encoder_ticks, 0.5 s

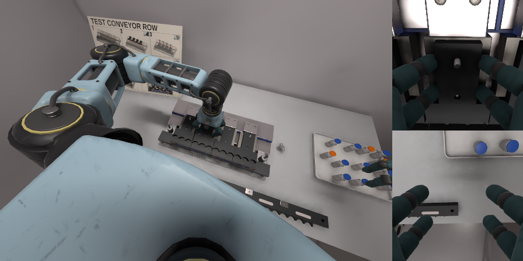R joints 113 87 -103 120 -84 98 -68, 381 -369 195, 0 0 -100, 20 -98 0, 56, tips 19 -36 131, 19 36 131, -19 36 131, -19 -36 131. L joints 70 45 -82 131 -105 95 6, 330 114 86, -1 1 -100, 21 -98 -1, 37, tips 19 27 130, 19 -27 130, -19 -27 130, -19 27 130. Torso joints 691. Base. Camera 105 31 550, 38 23 -90, 52 -86 0
3334,3035,877,3409,1093,3164,1272,56,19,-36,131,19,36,131,-19,36,131,-19,-36,131,2846,2565,1114,3540,859,3127,2117,37,19,27,130,19,-27,130,-19,-27,130,-19,27,130,691,0,0,2048

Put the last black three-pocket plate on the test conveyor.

3334,3035,877,3408,1093,3164,1272,56,19,-36,131,19,37,131,-19,36,131,-19,-37,131,2843,2566,1112,3538,854,3123,2115,45,19,31,130,19,-32,131,-19,-32,130,-19,32,130,691,0,0,2048
